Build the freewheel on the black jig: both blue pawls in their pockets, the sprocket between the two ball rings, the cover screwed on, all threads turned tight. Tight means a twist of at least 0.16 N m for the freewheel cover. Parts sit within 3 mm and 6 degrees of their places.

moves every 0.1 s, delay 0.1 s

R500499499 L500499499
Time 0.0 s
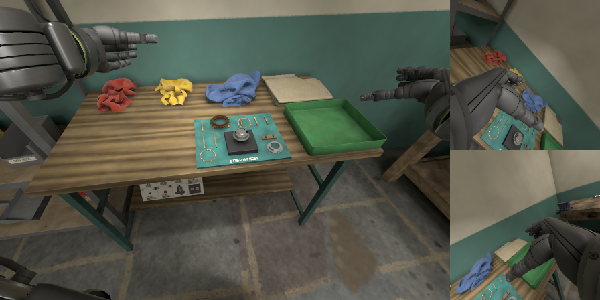C547 R572544335458541581583480553081t513490603i518589604m503590605r489590602l476588586e630549243 L461531348570518569572475435081t513510603i518411604m503411605r489410602l476412586e383526266 E512546

B503500504
B510499514
B519497529
B528497542
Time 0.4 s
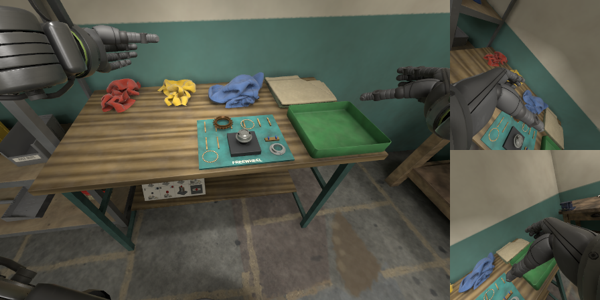C546 R573544335458541581583480553081t513490603i518589604m503590605r489590602l476588586e630549242 L461531348570518569571475435081t513510603i518411604m503411605r489410602l476412586e383526268 E512546

B536497553
B542496562
B546496569
R499500499 L499500499 B548496573
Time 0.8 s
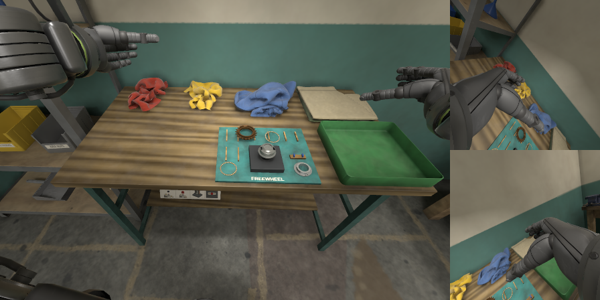C546 R572544335458541581583480553081t513490603i518589604m503590605r489590602l476588586e630549244 L461531348570518569572475435081t513510603i518411604m503411605r489410602l476412586e383526267 E512546

B549496573
B547496570
B543497564
B537497556
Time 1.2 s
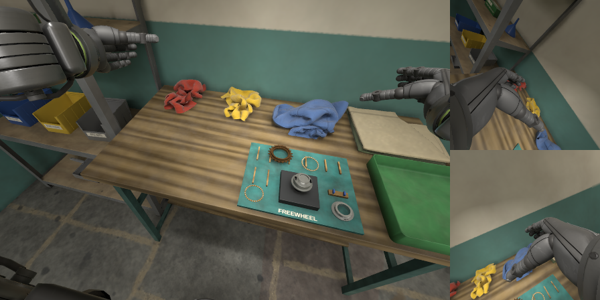C547 R572545335458541581583480553081t513490603i518589604m503590605r489590602l476588586e629549237 L461531348570518569572475435081t513510603i518411604m503411605r489410602l476412586e383526267 E512546

B530497546
B522497533
B513498519
hold
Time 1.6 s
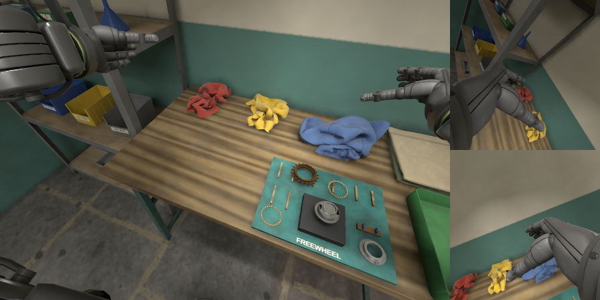C547 R572545334458541581583480553081t513490603i518589604m503590605r489590602l476588586e630549242 L461531347570518569571475435081t513510603i518411604m503411605r489410602l476412586e383526265 E512546

hold
hold
hold
hold
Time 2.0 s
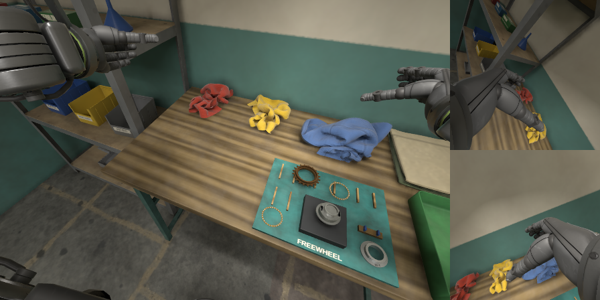C546 R572544335458541581583480553081t513490603i518589604m503590605r489590602l476588586e630549244 L461531348570518569571475435081t513510603i518411604m503411605r489410602l476412586e383526267 E512546

hold
hold
hold
hold
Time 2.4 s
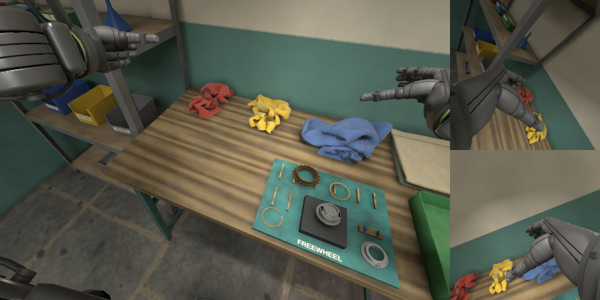C547 R572545335458541581583480553081t513490603i518589604m503590605r489590602l476588586e630549243 L461531348570518569572475435081t513510603i518411604m503411605r489410602l476412586e383526266 E512546

hold
hold
R500498499 L500498499
R500492499e500493500 L500492499e500492500
R500483498e500484500 L500483498e500484500
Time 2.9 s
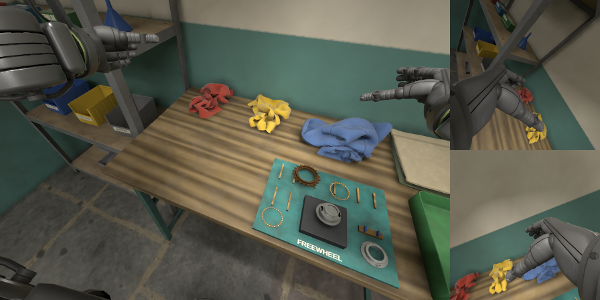C547 R572545335458541581583480553081t513490603i518589604m503590605r489590602l476588586e630549243 L461531348570518569572475435081t513510603i518411604m503411605r489410602l476412586e383526266 E512546

R500475499e500476501 L500475498e500476500
R500471499e500473501 L499471498e500472500
R500472499e500472500 L499472499e500471501
R500479499e500478500 L500479499e500478501
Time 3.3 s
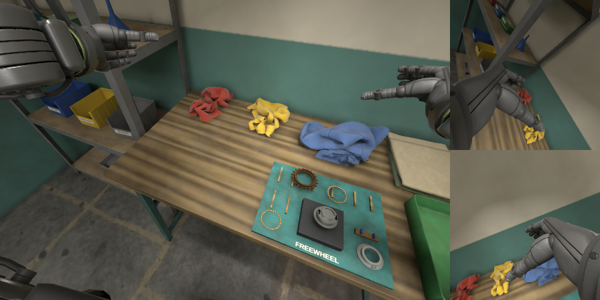C547 R572544335458541581583480553081t513490603i518589604m503590605r489590602l476588586e630549243 L461530348570518569571475435081t513510603i518411604m503411605r489410602l476412586e383526266 E512546

L500488499e500487501
hold
hold
hold
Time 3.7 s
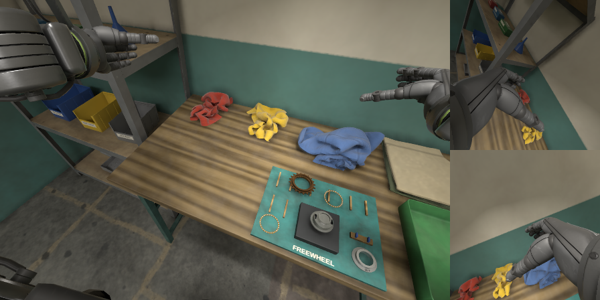C547 R572545335458541581583480553081t513490603i518589604m503590605r489590602l476588586e630549243 L461531348570518569572475435081t513510603i518411604m503411605r489410602l476412586e383526266 E512546

E499500
E484504
E455510
E422518
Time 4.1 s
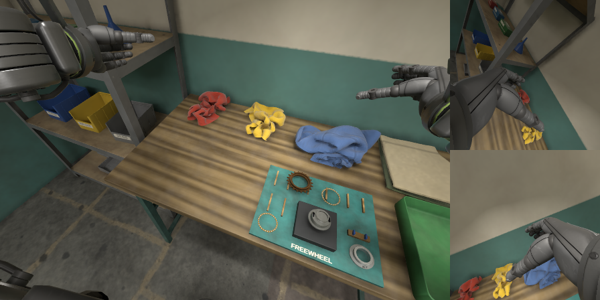C547 R566544339453541578579480558081t513490603i518589604m503590605r489590602l476588586e629549251 L453531345565518574576475440081t513510603i518411604m503411605r489410602l476412586e381526259 E508547

E399523
E393524
E406521
E437514
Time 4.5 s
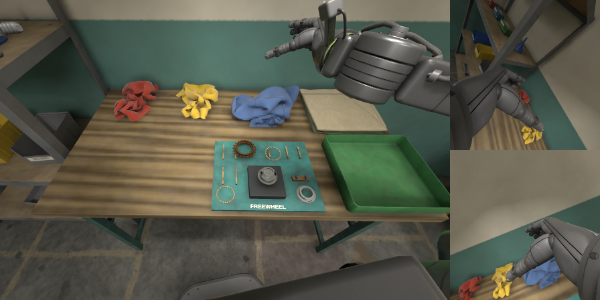C553 R515543357425541551548480586081t513490603i518589604m503590605r489590602l476588586e609547304 L410529315528518594594475477081t513510603i518411604m503411605r489410602l476412586e381524207 E484553

hold
hold
hold
hold
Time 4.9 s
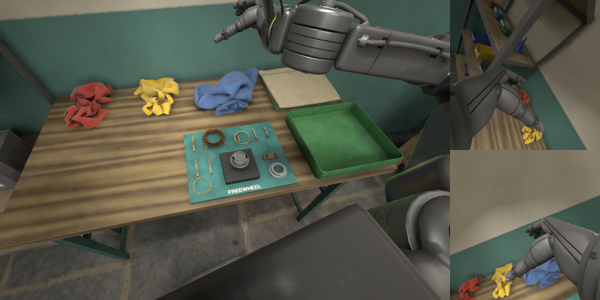C554 R501542358419541543538480590081t513490603i518589604m503590605r489590602l476588586e601547316 L402529305517518597596475487081t513510603i518411604m503411605r489410602l476412586e385524194 E477554

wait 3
Lm500503500
Li498500500m500520498r500513501l500504502
Li496500500m501543483r500537494l502524506
Li496500500m502546463r502552471l505549493
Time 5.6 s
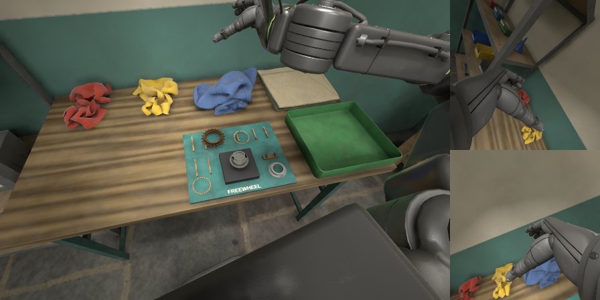C554 R501542358419541543538480591081t513490603i518589604m503590605r489590602l476588586e600547316 L402529305517518597596475488075t513510603i516411604m504434602r489427603l477420589e385524193 E477554

Li497500500m501528463r502540456l506549469
Lm501510478l504527462
Lr501503484l501506472
Lm500501496l500500491
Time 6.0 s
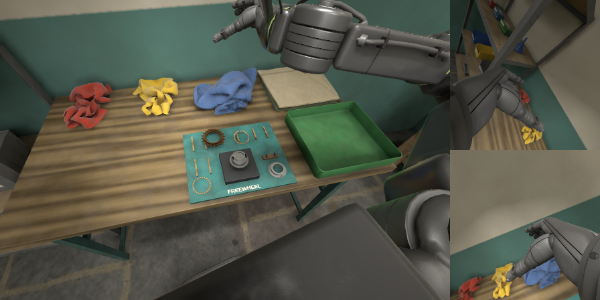C554 R501542358419541543538480591081t513490603i518589604m503590605r489590602l476588586e600547316 L402529305517518597596475488061t513511603i513411604m505463566r491467560l482468557e385524193 E477554

Lr500500496l500500496
L499501499500500498500
L496505498500499493500r500500498
L490512497500497484500r500500499e498509496
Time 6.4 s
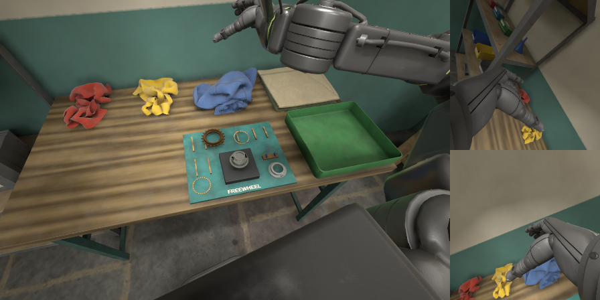C554 R501542358419541543538480591081t513490603i518589604m503590605r489590602l476588586e600547316 L401529305517518597596474488061t513511603i513411604m505463563r492467556l482467551e385524193 E477554

L484520496501494472500e497514493
L480530495501491459500e496520492
L479540495501488446500e493529490
L481550496501486434500e493536494
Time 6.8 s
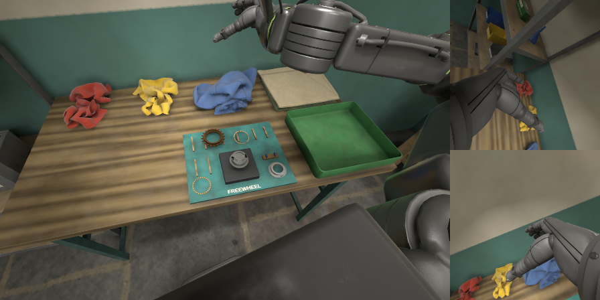C554 R501542358419541542537480591081t513490603i518589604m503590605r489590602l476588586e600547316 L396536304516511598583445493061t513511603i513411604m505463563r492467556l482467550e383528191 E477554

L487557499501483422500e492543496
L497563503500481412500e492548501
L510566508496479403500e492554506
L526566514492479396500e492557515
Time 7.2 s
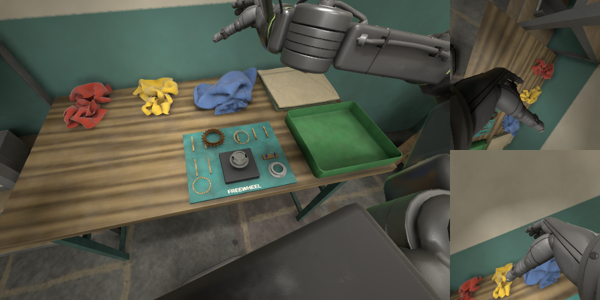C554 R501542358419541542537480591081t513490603i518589604m503590605r489590602l476588586e600547316 L392554304501500600513401499061t513511603i513411604m505463563r492467556l482467550e381542190 E477554

L543563519485479391500e494559524
L559556525477480388500e496560536
L573546531467484388500e498558549
R501499499 L584537534458487390500e501551559
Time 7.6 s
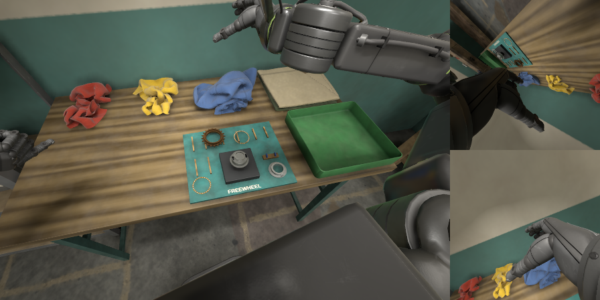C554 R501542358419541543538480590081t513490603i518589604m503590605r489590602l476588586e601547316 L407576312490528596406467500061t513511603i513411604m505463563r492467556l482467550e379565199 E477554

L591529535449491395500e504542565
L594524534441495403500e507531570
L593521532436498413500e510520574
L590520530432500424500e513511574
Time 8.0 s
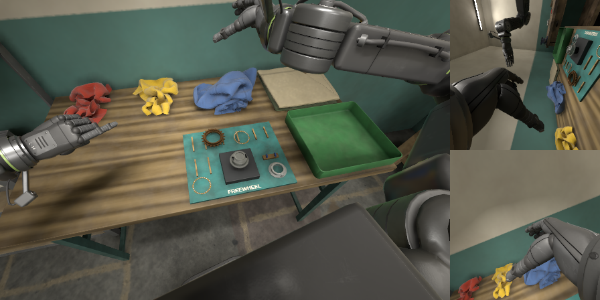C554 R501542358419541543538480590081t513490603i518589604m503590605r489590602l476588586e600547316 L437586323539563568429567479061t513511603i513411604m505463563r492467556l482467550e380576220 E477554

L583522527430500436500e516502573
L574526524430499448500e517494567
L563530520433497459500e518488561
L551533517438495468500e518483554
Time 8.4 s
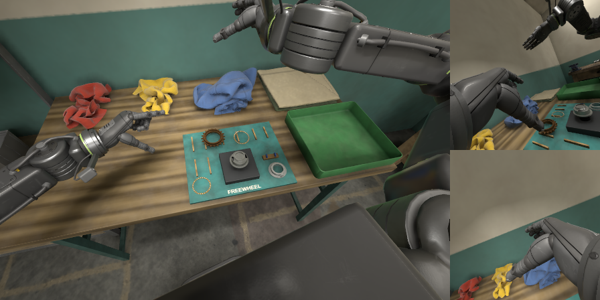C554 R501542358419541543538480590081t513490603i518589604m503590605r489590602l476588586e600547315 L460593330578557526473568431061t513511603i513411604m505463563r492467556l482467550e383577237 E477554

L540533514445493477500e517481546
L529532512453492484500
L520528509462492490500
L513523507471493494500
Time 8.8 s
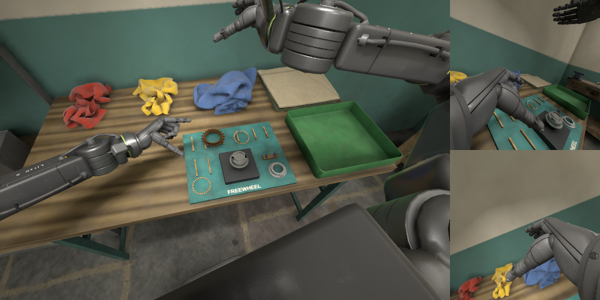C554 R501542358419541543538480590081t513490603i518589604m503590605r489590602l476588586e600547315 L474604334592540500493517402061t513511603i513411604m505463563r492467556l482467550e389571255 E477554

L507516504481494497500
L503509502489496498500
hold
hold
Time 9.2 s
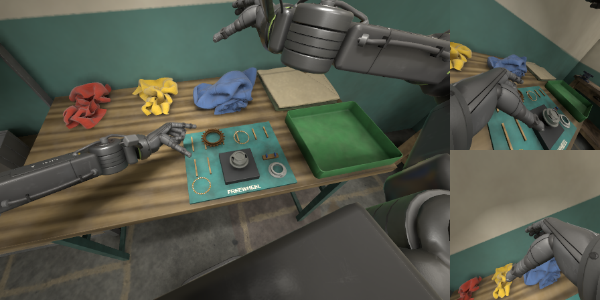C554 R501542358419541543538480591081t513490603i518589604m503590605r489590602l476588586e600547315 L476608336593536499498501400061t513511603i513411604m505463563r492467556l482467550e390568258 E477554

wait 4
L500499498
L500498497
hold
hold
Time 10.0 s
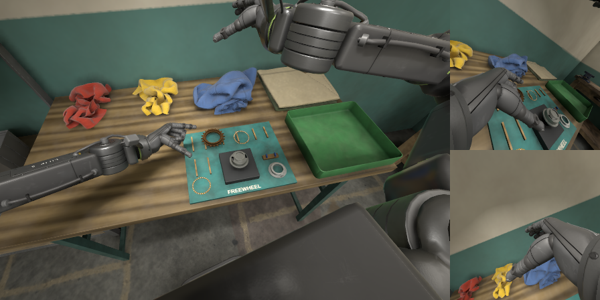C554 R501542358419541543538480591081t513490603i518589604m503590605r489590602l476588586e600547315 L476608335593536499499500400061t513511603i513411604m505463563r492467556l482467550e390568258 E477554

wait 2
Rm500498500
Ri498500500m500483498r500489501l500497502
Ri496500500m500460486r500467495l501480506
Ri496500500m501453466r501449473l505453495
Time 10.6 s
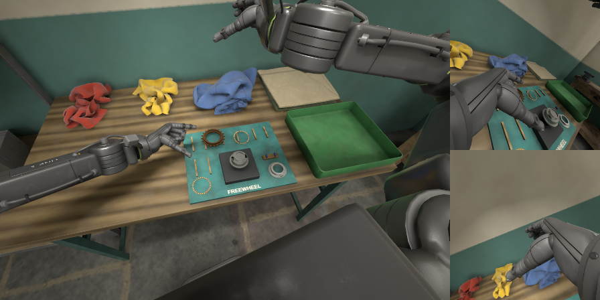C554 R501542358419541543538480591081t513490603i517589604m503578604r489583603l476586587e600547315 L476608335593536499499500400061t513511603i513411604m505463563r492467556l482467550e390568258 E477554

Ri497500500m502467462r502458459l506449470
Rm502487473r502480461l504469461
Rr501495482l501493471
Rm500500496l500500490
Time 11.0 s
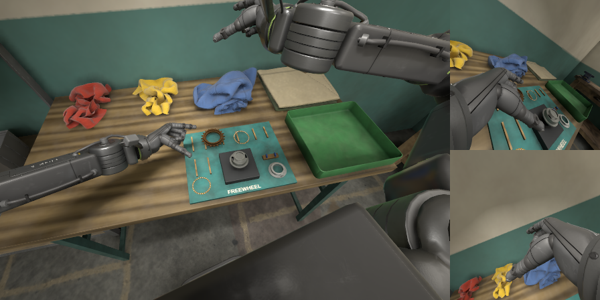C554 R501542358419541543538480591061t513489603i513589604m505537565r492534560l482532557e600547315 L476608335593536499499500400061t513511603i513411604m505463563r492467556l482467550e390568258 E477554

Rr500500498l501500498
R501504499500500498500r500501496l500500498
R504518502498499491500r500501497
R511541505496498479500
R520569507493495465500
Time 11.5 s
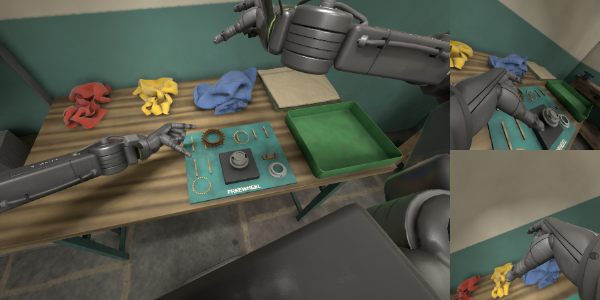C554 R501544358420543542537479591061t513489603i513589604m505537563r492534556l482533551e601547315 L476608335593536499499500400061t513511603i513411604m505463563r492467556l482467550e390568258 E477554

R532594505490491453500
R543612498486486445500
R552618487483481443500
R556612477481477446500
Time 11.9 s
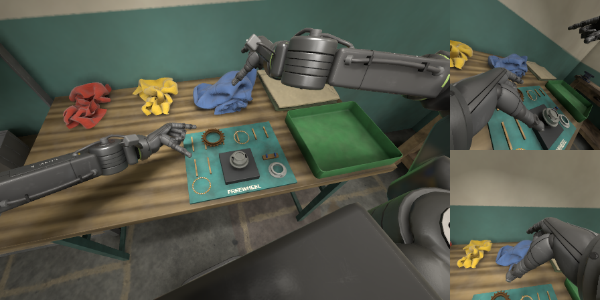C554 R510571360445577532519474595061t513489603i513589604m505537563r492534556l482533551e605551311 L476608335593536499499500400061t513511603i513411604m505463563r492467556l482467550e390568258 E477554

R554597471480476454500
R546575471483479464500
R533550477487484476500
R518527486492491486500
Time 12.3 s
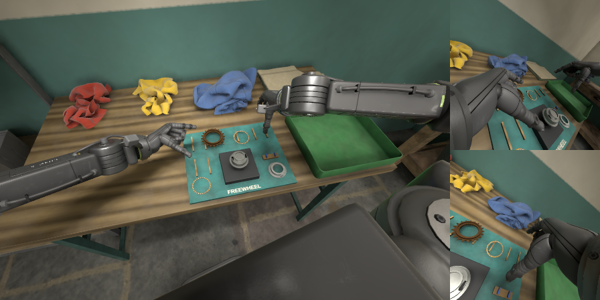C554 R528604353488599507485491599061t513489603i513589604m505537563r492534556l482533551e610555305 L476608335593536499499500400061t513511603i513411604m505463563r492467556l482467550e390568258 E477554

R508511493
hold
hold
hold
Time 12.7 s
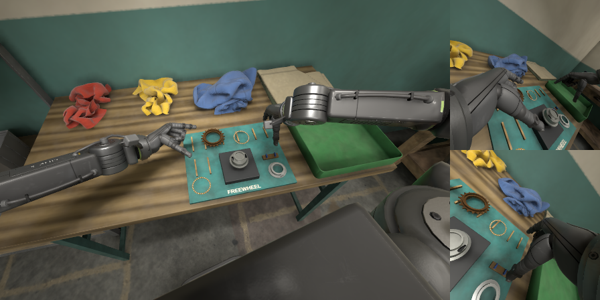C554 R534611349500600500477500597061t513489603i513589604m505537563r492534556l482533551e611555303 L476608335593536499499500400061t513511603i513411604m505463563r492467556l482467550e390568258 E477554

hold
hold
hold
R499498498
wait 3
R505508496t500503501i500498501 L502512494
R511518493501502500500t500508501i500492501 L507524491500500499500
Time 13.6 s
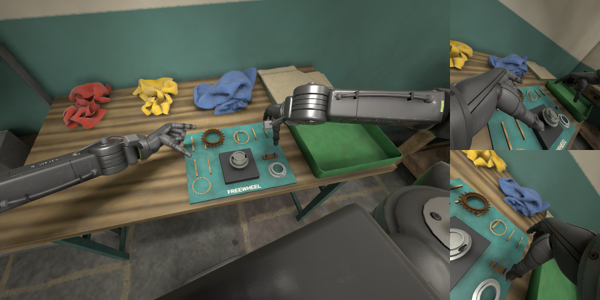C554 R534611349500600500477500597061t513489603i513589604m505537563r492534556l482533551e611555304 L476608335593536499499500400061t513511603i513411604m505463563r492467556l482467550e390568258 E477554

R518529490501503500500t500511501i500489501 L519533492
R522534488501504500500t500512500i500488500 L530535496
R521531489500503500500t500511500 L534531501500500499500
R516525491500502500500t500512500i500492499 L531525503
